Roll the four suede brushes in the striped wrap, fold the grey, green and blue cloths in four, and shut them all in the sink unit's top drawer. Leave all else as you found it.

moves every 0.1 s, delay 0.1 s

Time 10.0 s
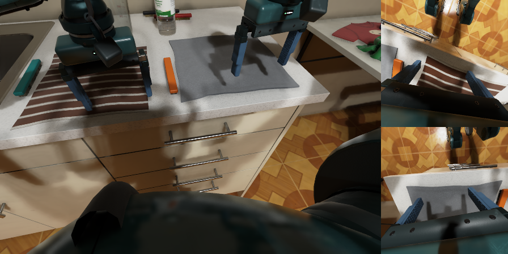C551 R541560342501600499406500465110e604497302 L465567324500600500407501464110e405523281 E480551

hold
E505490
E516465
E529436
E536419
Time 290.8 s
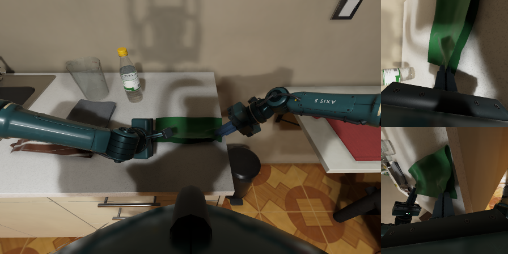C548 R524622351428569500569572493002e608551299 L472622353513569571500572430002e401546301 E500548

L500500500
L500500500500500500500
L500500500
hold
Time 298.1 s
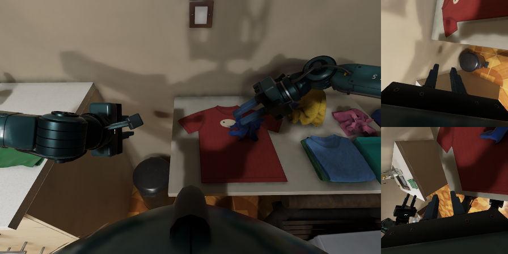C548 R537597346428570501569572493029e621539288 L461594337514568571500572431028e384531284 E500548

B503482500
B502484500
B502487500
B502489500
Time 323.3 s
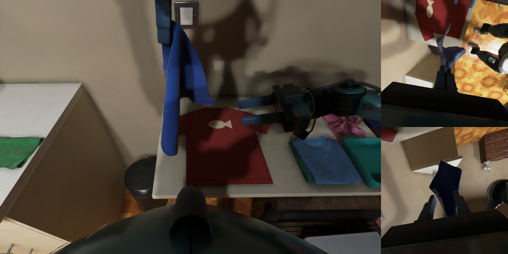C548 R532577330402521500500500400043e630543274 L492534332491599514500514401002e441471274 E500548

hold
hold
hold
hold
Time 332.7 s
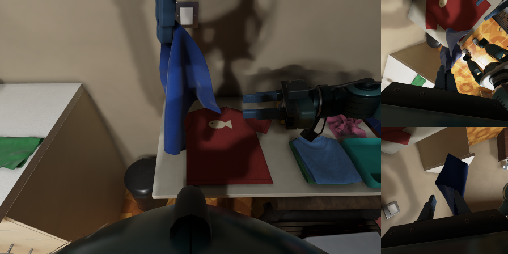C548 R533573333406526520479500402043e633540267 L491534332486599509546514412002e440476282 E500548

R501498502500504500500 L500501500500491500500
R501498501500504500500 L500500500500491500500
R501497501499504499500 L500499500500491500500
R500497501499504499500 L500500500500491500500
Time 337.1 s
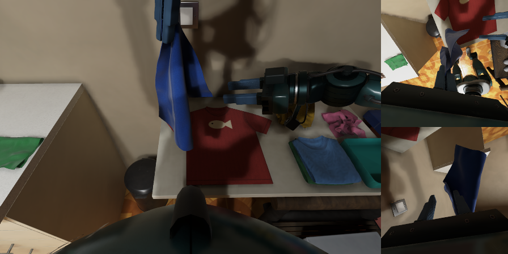C548 R521571343409531529469500405043e627536278 L492534332484599501581514443002e442477284 E500548

R487503506
R487504504
R487505504
R488505504
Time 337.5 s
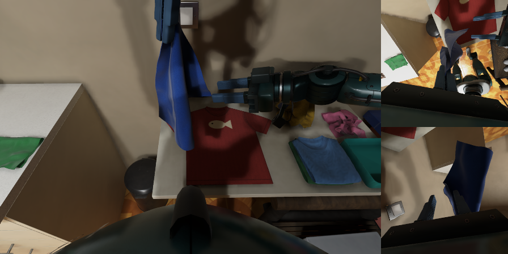C548 R515572345409531529469500405043e624537284 L492534332484599501581514443002e442478284 E500548

R489504504
R491503502
R494503501
R497502501
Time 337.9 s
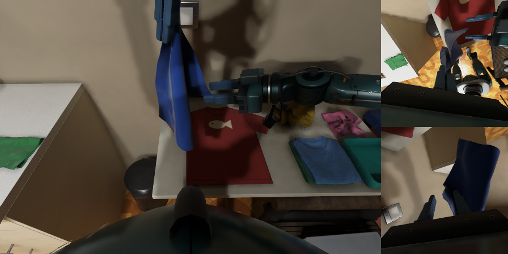C548 R512574346409531529469500405043e621537287 L492534332484599501581514443002e442478284 E500548

hold
hold
hold
R500500501500500500495
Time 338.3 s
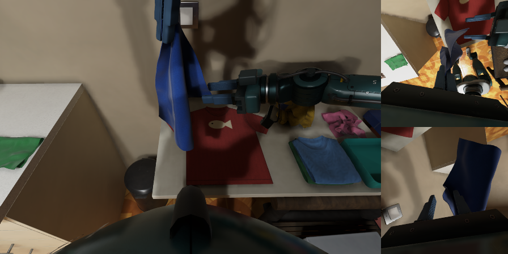C548 R512574346409531529469500405043e621537288 L492534332484599501581514443002e442478284 E500548

R499500502
R499500503500500500494
R499501503
R499501502500500500496
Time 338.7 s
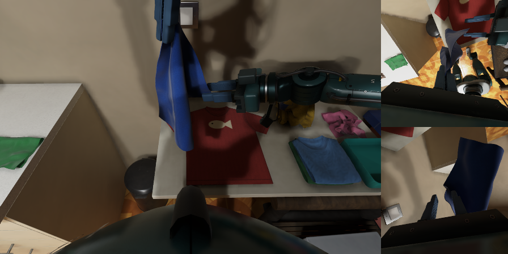C548 R511574347410531529469500405030e620538288 L492534332484599501581514443002e442478284 E500548

R499501501
R499500501
hold
hold
hold
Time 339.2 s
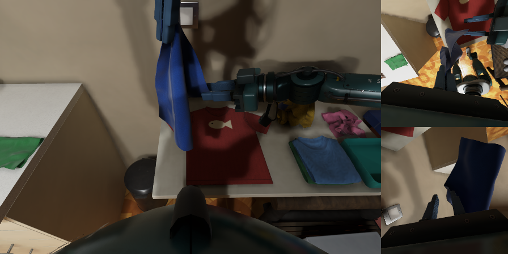C548 R511574347409531529469500405030e620538289 L492534332484599501581514443002e442478284 E500548

R500500500500500500493
hold
R500500500500500500493
hold
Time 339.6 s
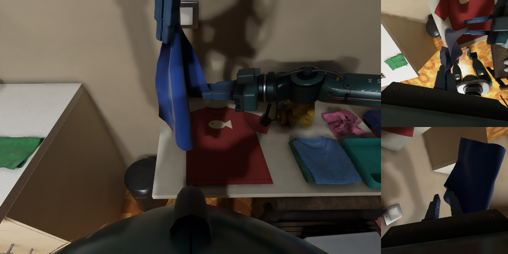C548 R511574347409531529469500405017e620538289 L492534332484599501581514443002e442478284 E500548

R500500500500500500493
hold
R500500500500500500497
hold
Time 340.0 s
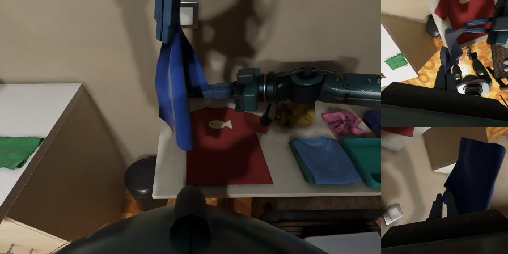C548 R511574347409531529469500405005e620538289 L492534332484599501581514443002e442478284 E500548

R500500500500500500497
hold
hold
hold
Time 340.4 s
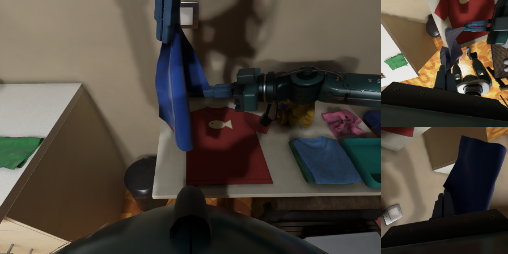C548 R511574347409531529469500405002e620538289 L492534332484599501581514443002e442478284 E500548

hold
R500500500500500500504
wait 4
R502499498500499497500 L498501499500502500500
R504498496499498494500 L496503498500505499500
R505496494498498492500 L494504497500507498500
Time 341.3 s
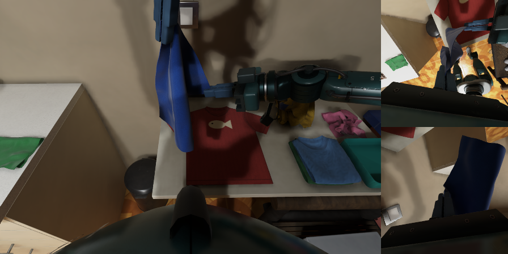C548 R512574347411535528470501405002e620534289 L491535331484599501579513440002e441478284 E500548

R506496493498498490500 L493504497500508498500
R507495493498497489500 L493504497499509498500
R508495493498497488500 L492505497499509498500
R508495492498497488500 L492506497499510498500
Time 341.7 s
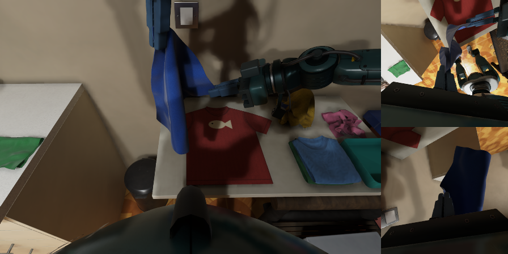C548 R515572344416550524474502403002e617519287 L488537330488599502571511430002e434478284 E500548

R507495491498497488500 L493506497499511497500
R507494491498497487500 L493507497499511497500
R507493491498496486500 L493507497499511498500
R507492491498496486500e488474493 L493508497499511498500
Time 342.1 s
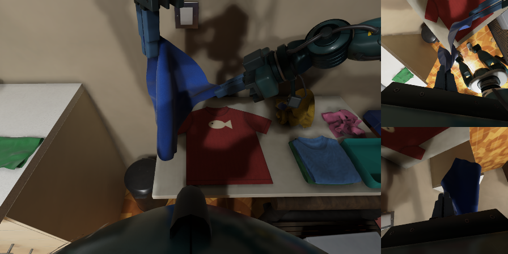C548 R519569339429568517481505402002e612504284 L484540328492600503556507418002e428480284 E500548

R507493491498497487500e491481494 L493508497499511497500
R507493491498497487500e492484495 L494507497499511497500
R507492490497497487500e492486496 L495508497499511498500
R506492490497497487500e492489497 L495509497499511498500
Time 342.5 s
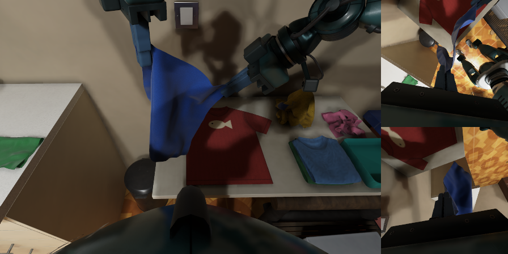C548 R522566336441580513485505401002e609497282 L482543327496600503544504410002e421483285 E500548

R505492490498496487500e492490498 L495508497500511497500
R505491490498496487500e491490499 L495508497500511497500
R506491490498497487500e489488499 L495509497499511498500
R506492491498497487500e486486498 L495509498499511498500
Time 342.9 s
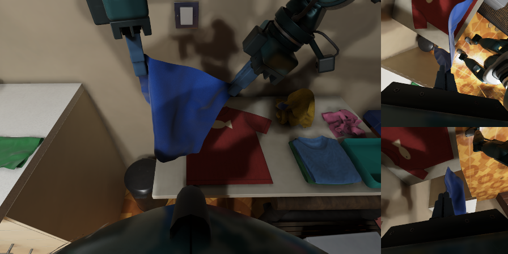C548 R525562331458590508491504401002e605492281 L480547326500600503528503404002e416486286 E500548

R505492491497497488500 L496509498499511498500
R503491491497497488500e487490500 L497509498499510498500
R503491491498497488500e490494503 L498509498499510498500
R503492491498497489500 L498509498499509498500
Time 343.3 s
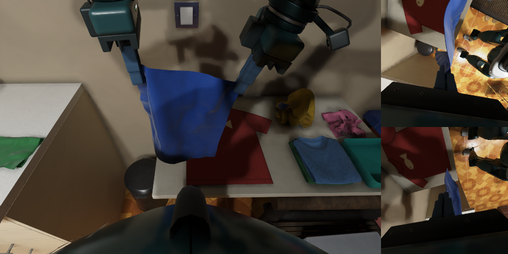C548 R527558327476597503496502400002e599487281 L478551325504600501512501401002e412490287 E500548

R503492492498497490500 L498508498500509498500
R502493493499497491500 L498507498500508498500
R501495495499498493500 L499505498499506498500
R501497497
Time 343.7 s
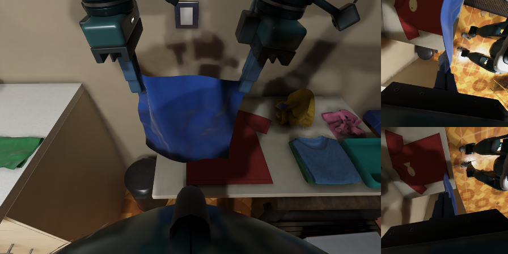C548 R528555324489599501500501400002e594483281 L477554324507600500500500400002e409493288 E500548

L500501500
hold
hold
hold
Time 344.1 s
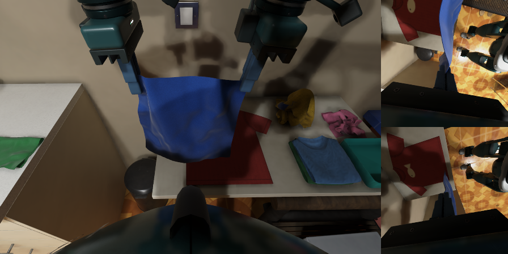C548 R528554324489599500500500400002e594483280 L477555324507600500500500400002e409493288 E500548

hold
hold
hold
hold
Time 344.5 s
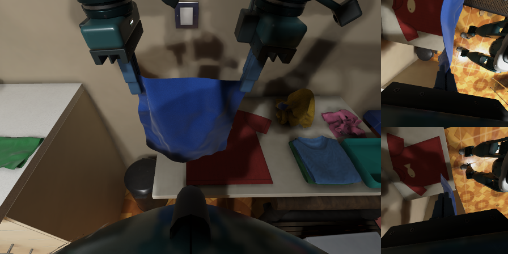C548 R528555324489599500500500400002e594483280 L477555324507600500500500400002e409493288 E500548

hold
hold
hold
hold
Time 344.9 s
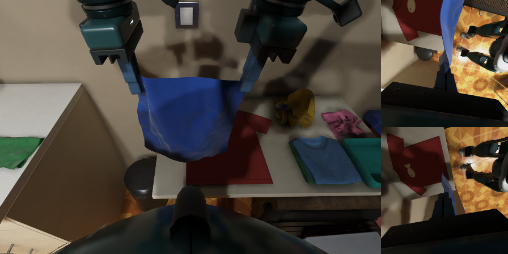C548 R528555324489599500500500400002e594483280 L477555324507600500500500400002e409493288 E500548

hold
hold
hold
B500501500
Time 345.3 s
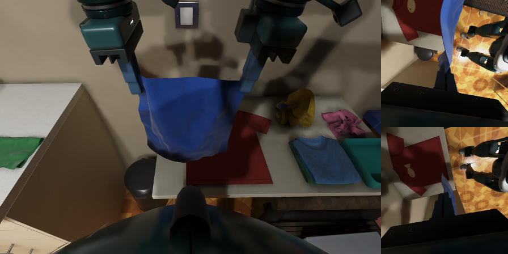C548 R528555324489599500500500400002e594483280 L477555324507600500500500400002e409493288 E500548

B499503500
B499504500
B499506500
B498508500
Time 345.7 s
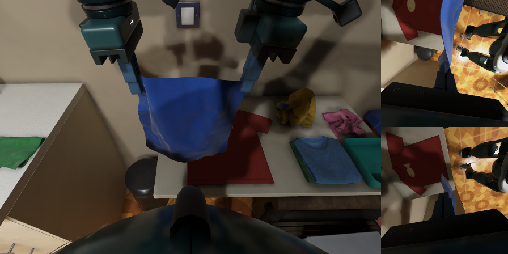C548 R528555324489599500500500400002e594483280 L477555324507600500500500400002e409493288 E500548

B497510500
B497512500
B497514500
B496515500
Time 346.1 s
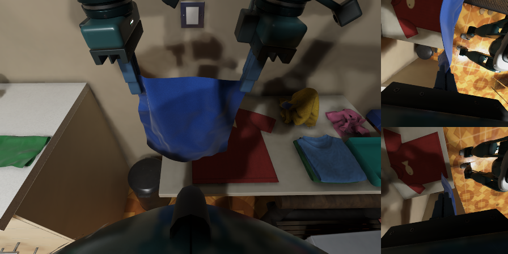C548 R528555324489599500500500400002e594483281 L477555324507600500500500400002e409493288 E500548

B496516500
B496518500
R500500500 B495520500
B494522500
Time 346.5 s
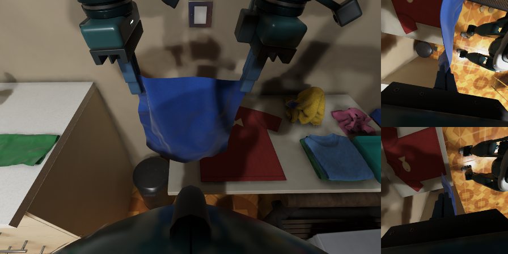C548 R528555324489599500500500400002e595483281 L477555324507600500500500400002e410493288 E500548

B494524500
B494525500
B494526500
B494527499
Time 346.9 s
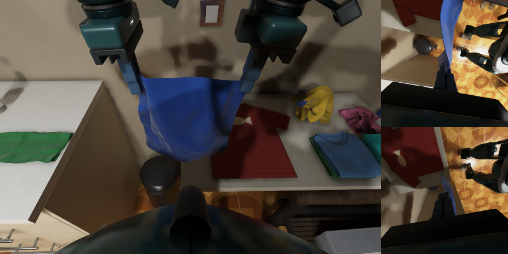C548 R528555324489599500500500400002e595483281 L477555324507600500500500400002e410493288 E500548

B493529499
B492530500
B492532500
B492533500
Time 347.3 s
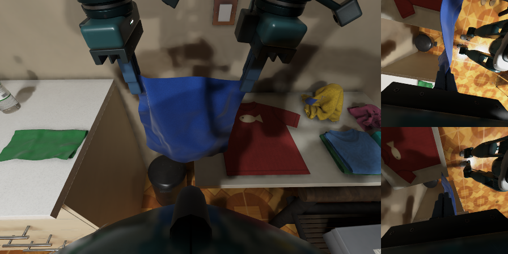C548 R528555324489599500500500400002e594483280 L477555324507600500500500400002e409493288 E500548

B492533500
B492534500
B492536500
B491536500
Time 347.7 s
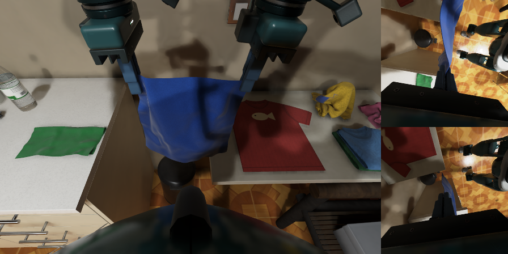C548 R528555324489599500500500400002e594483280 L477555324507600500500500400002e409493288 E500548

B491537500
B491537500
B491538500
B490539499
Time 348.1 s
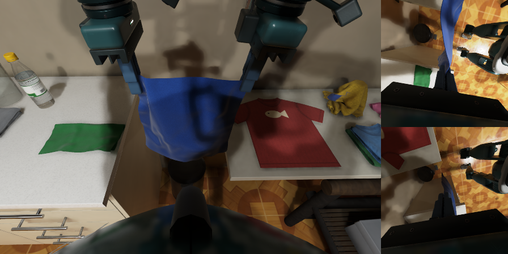C548 R528555324489599500500500400002e593483280 L477555324507600500500500400002e408493287 E500548

B490539499
B490540500
B491540500
B491540500
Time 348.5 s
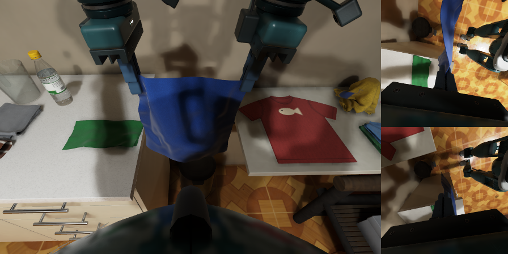C548 R528555324489599500500500400002e594483281 L477555324507600500500500400002e409493288 E500548

B490540500
B490540500
B490540500
B490540500
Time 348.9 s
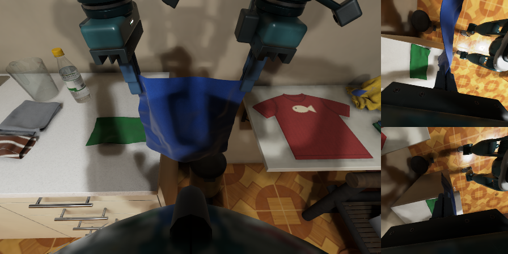C548 R528555324489599500500500400002e596483281 L477555324507600500500500400002e411493288 E500548

B491539500
B491539499
B490539499
B491537500
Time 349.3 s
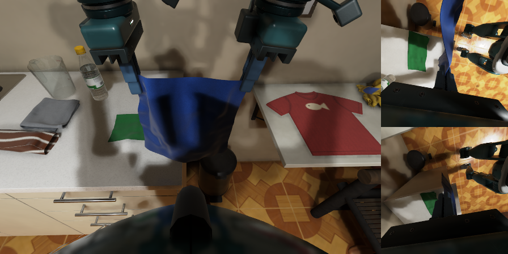C548 R528555324489599500500500400002e594483280 L477555324507600500500500400002e409493287 E500548

B491537500
B491537500
B491536500
B491535500
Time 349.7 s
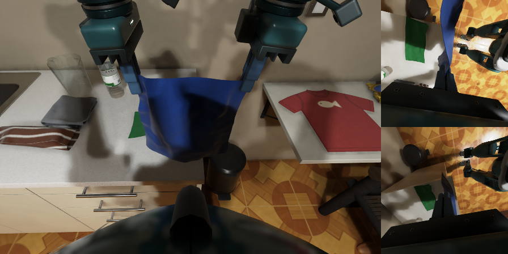C548 R528555324489599500500500400002e594483280 L477555324507600500500500400002e409493287 E500548

B492534500
B492534500
B492532500
B492531500
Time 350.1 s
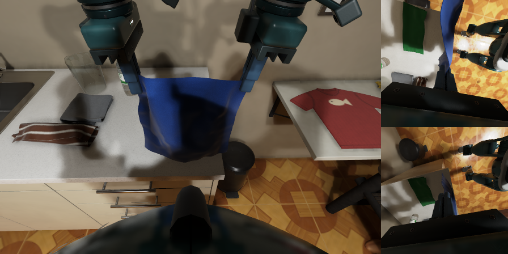C548 R528555324489599500500500400002e596483281 L477555324507600500500500400002e411493288 E500548

B493530500
B493529499
B493527499
B494526500
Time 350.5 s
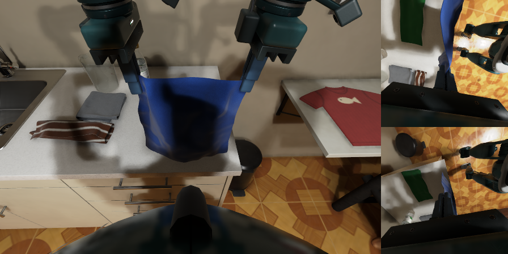C548 R528555324489599500500500400002e594483280 L477555324507600500500500400002e409493287 E500548

B494524500
B495523500
B495521500
B495520500
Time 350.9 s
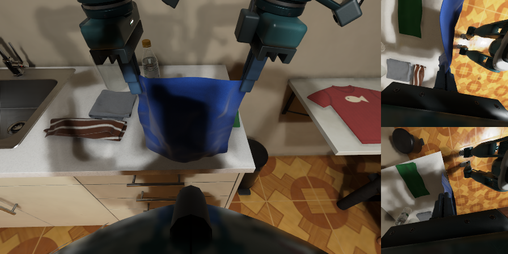C548 R528555324489599500500500400002e594483280 L477555324507600500500500400002e409493288 E500548

B495518500
B496516500
B497514500
B497513500
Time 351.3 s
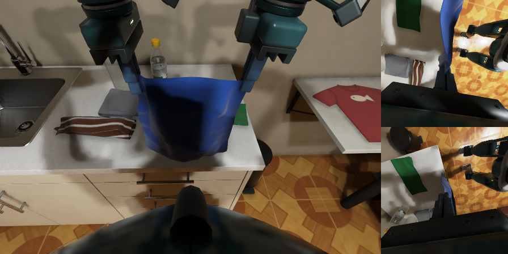C548 R528555324489599500500500400002e594483280 L477555324507600500500500400002e409493288 E500548

B497512500
B498510500
B498507500
B498505500
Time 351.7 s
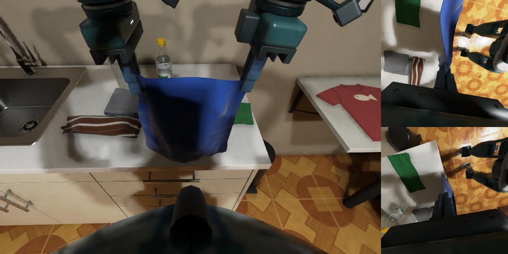C548 R528555324489599500500500400002e594483280 L477555324507600500500500400002e409493288 E500548

B499504500
hold
hold
hold
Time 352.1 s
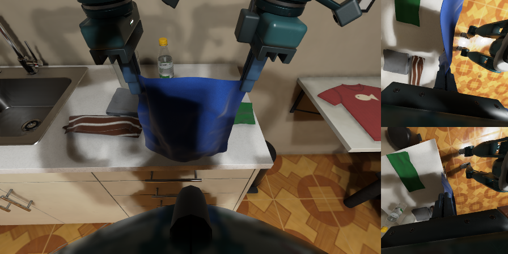C548 R528555324489599500500500400002e594483280 L477555324507600500500500400002e409493287 E500548

hold
hold
hold
hold
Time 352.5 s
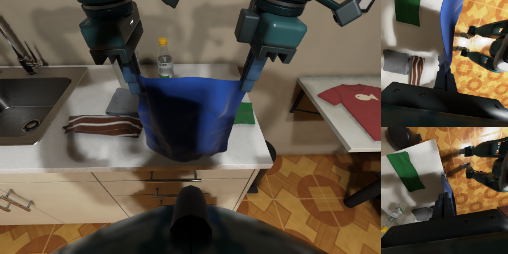C548 R528555324489599500500500400002e594483280 L477555324507600500500500400002e409493288 E500548

hold
hold
hold
hold
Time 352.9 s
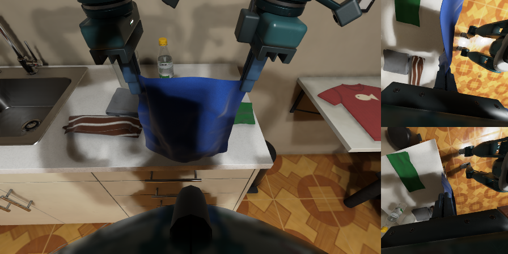C548 R528555324489599500500500400002e594483280 L477555324507600500500500400002e409493288 E500548

hold
R501506499 L500506499
R501513497 L500513497
R501519496 L500519496500500499500
R502522496 L499522495
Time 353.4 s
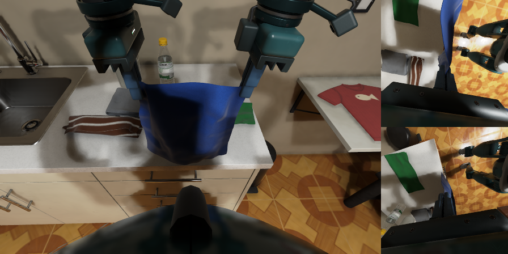C548 R529560323489599500500500400002e594484281 L477560323508600500500500400002e408494288 E500548

R502524496 L499524495
R502525496 L500525496500500499500
R502524498 L500524498e500505504
R502523501 L499523501
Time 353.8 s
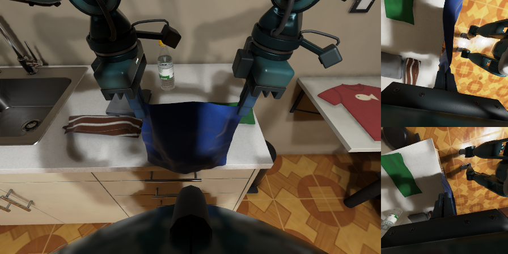C548 R530570322489599500500500400002e594486284 L477571321509600500500500400002e407498290 E500548

R502523507 L499522507
R501523514 L500522513
R501522519 L500522519
R501522522 L500522522
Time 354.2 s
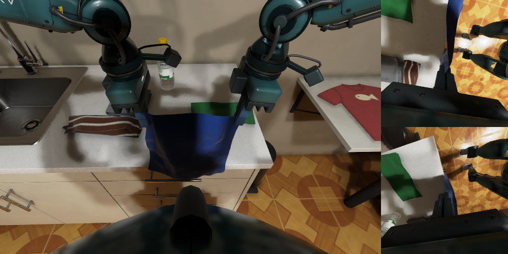C548 R530582328489599500500500400002e592491290 L477582328509600499500499400002e409502295 E500548

R501520523 L500520523
R500518522e496517517 L499518522
R500516522e499521517 L499517522
R500516523e500524516 L501516523
